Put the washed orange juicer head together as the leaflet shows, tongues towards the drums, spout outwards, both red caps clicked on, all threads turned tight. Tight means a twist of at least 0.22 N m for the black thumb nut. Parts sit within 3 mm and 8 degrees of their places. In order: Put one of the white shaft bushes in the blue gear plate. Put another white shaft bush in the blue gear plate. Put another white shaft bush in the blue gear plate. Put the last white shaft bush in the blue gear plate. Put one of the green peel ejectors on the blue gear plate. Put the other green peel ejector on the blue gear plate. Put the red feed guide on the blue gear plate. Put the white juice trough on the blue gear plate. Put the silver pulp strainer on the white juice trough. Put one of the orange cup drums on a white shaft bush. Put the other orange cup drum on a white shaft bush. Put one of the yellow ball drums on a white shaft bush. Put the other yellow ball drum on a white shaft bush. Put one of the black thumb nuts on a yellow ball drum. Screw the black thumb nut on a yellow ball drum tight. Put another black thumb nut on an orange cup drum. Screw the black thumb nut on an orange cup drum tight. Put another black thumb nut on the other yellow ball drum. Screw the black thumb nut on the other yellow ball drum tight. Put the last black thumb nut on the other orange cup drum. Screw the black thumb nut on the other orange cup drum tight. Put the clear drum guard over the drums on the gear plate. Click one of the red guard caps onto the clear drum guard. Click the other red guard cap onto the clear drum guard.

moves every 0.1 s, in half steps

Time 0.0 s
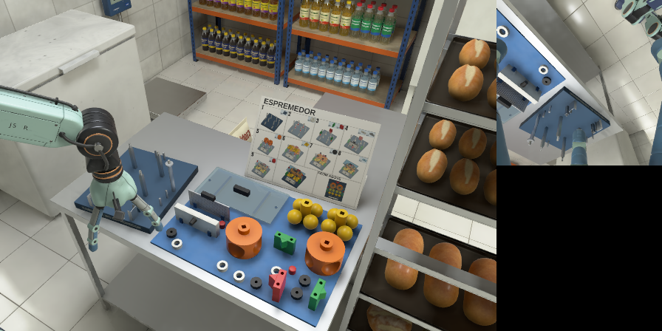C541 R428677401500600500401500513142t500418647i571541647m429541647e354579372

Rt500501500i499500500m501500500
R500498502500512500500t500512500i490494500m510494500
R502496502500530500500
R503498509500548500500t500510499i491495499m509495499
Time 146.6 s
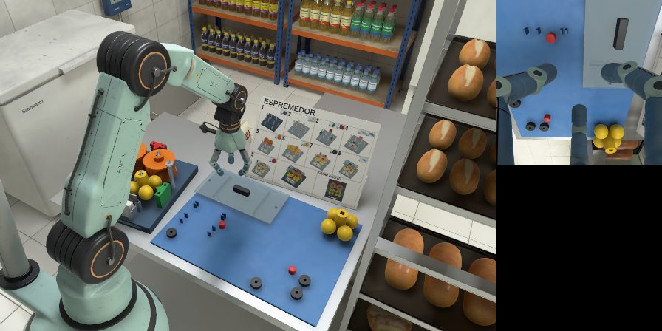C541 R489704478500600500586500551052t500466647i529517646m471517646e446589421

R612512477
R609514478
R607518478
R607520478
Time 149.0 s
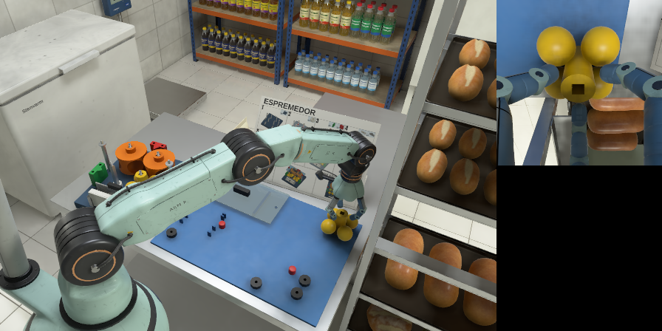C541 R571734461500600500586501551044t500470646i526515646m474515646e497645423

R498522500t500509497i489494496m511494496
Rt500500501i500500501m500500501
Rt500498501i503501501m497502501
Rt500501502i500500502m496502502
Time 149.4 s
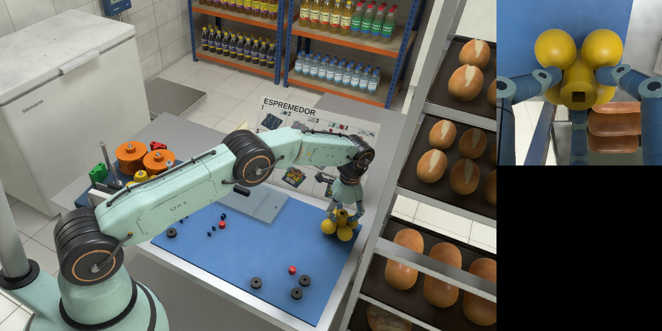C541 R571736461500600500586500551041t500471646i524514646m475514646e498646423

Rt500504501
Rt500505500i496498500
Ri498499500
Rt500510496i489493495m513493495
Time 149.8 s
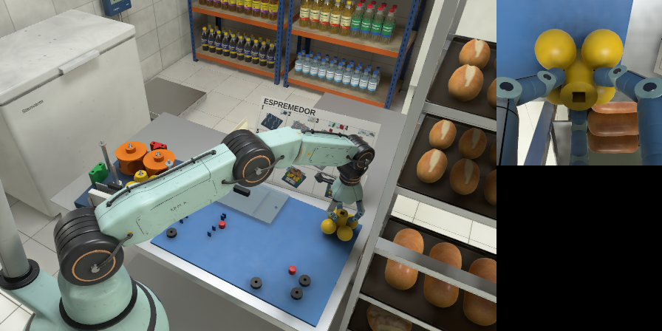C541 R571736461500600500586500551036t500476647i521512646m474515646e498646423

Rt500519491i478488488m524486488
Rt500520490i476486485m525486486
Rt500515493i481489490m519489491
Rt500515493i481489490m519489491
Rt500516493i480489489m520488490
Rt500516492
R500496500t500517492i479488488m522488489
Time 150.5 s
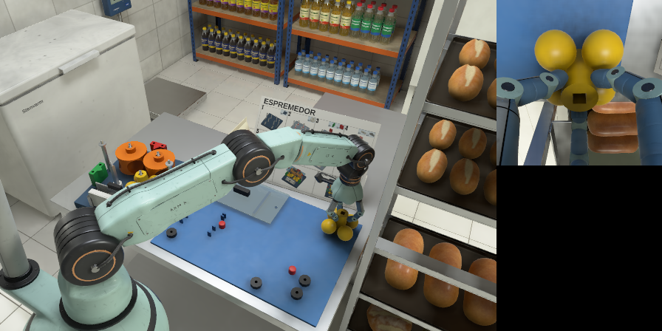C541 R571736461500600500586500551030t500479645i519511645m478513645e498646423

R494478501i478487487m522487488
R483458503t500518491m523487488
R460448509500498500500i477487486
R436444515t500520490i476486485m525486486
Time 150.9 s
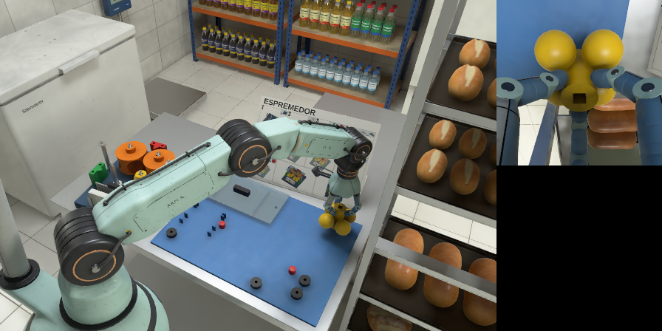C541 R567729462500600500586500551029t500479645i519511645m478513645e494637424

R417446520500498500500t500522489i473485483m527484484
R407452523
R405456522500498502500
R403458524t500521489
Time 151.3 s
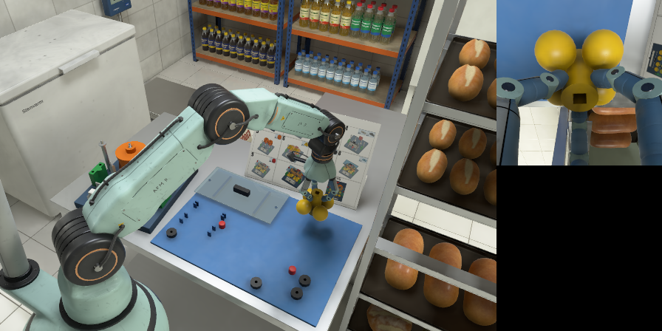C541 R547718467501600500585499552029t500479645i519511645m478513645e481616425

R401462523500498502500
R401464523
R403466524500498502500
R402466526
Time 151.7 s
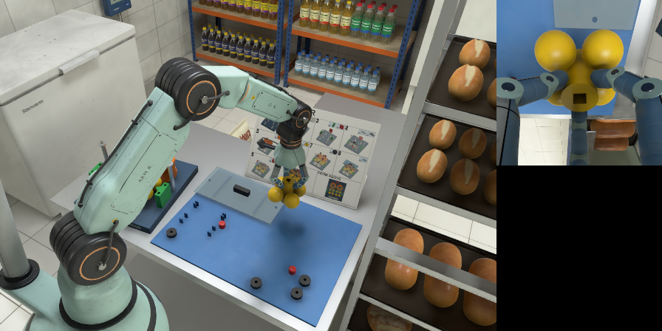C541 R525710472501600500584499554029t500479645i519511645m478513645e467602425

R401468523500498502500
R398470525
R400472525
R400472525500498502500
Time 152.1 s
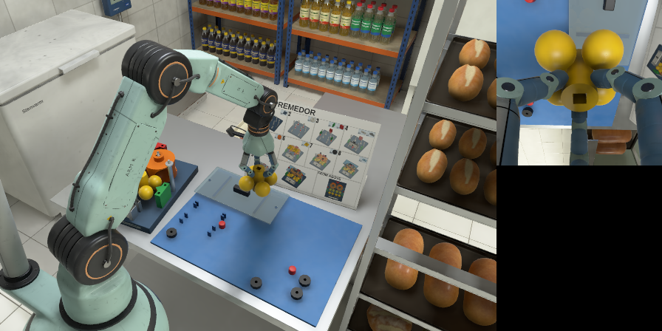C541 R503703477501600500584499554029t500479645i519511645m478513645e454593423

R401474523
R398474525
R398474525
R398476525500498502500
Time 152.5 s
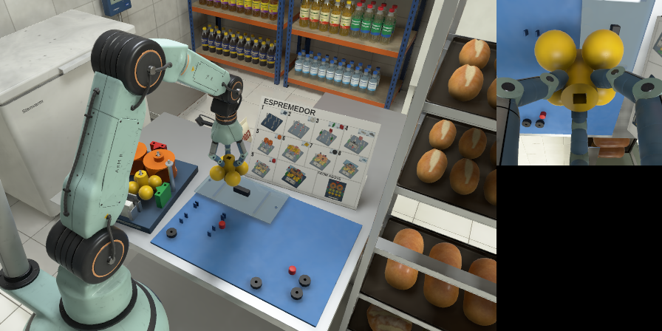C541 R481698482501600500583499555029t500479645i519511645m478513645e443587420

R398478525
R398480525
R400480525500498502500
R398480525
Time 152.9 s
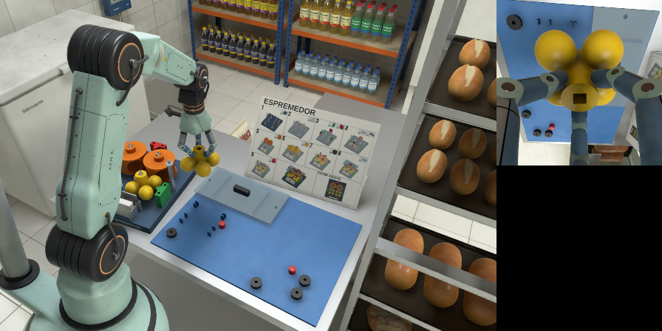C541 R458693488500600500583500556029t500479645i519511645m478513645e434584418

R398482525
R396484525500498502500
R396486527
R396488527
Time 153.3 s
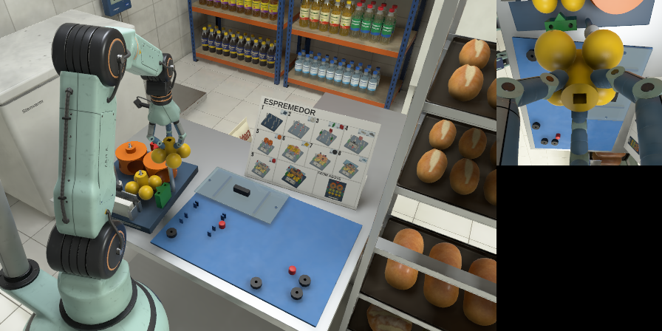C541 R435690493500600500582500557029t500479645i519511645m478513645e428583419

R396490525500498502500
R396492527
R396496527
R396498527502498500500
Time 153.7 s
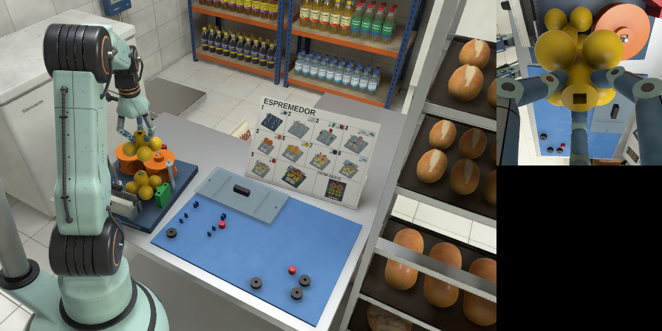C541 R412688499500600499582500558029t500479645i519511645m478513645e421585423

R398506525
R401514523500498502500
R411526521500496502500
R428536518
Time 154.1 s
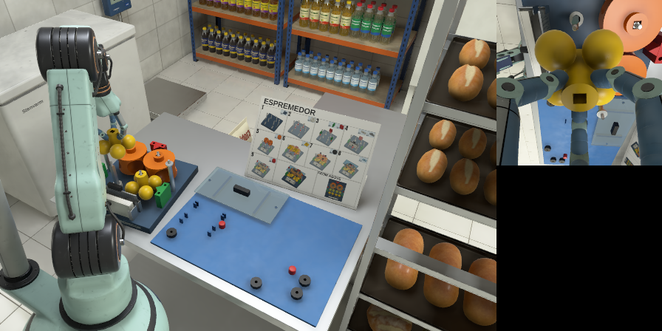C541 R391692504501600499580500560029t500479645i519511645m478513645e413589430

R455540513502498502500
R479538504
R494522501
R500506500
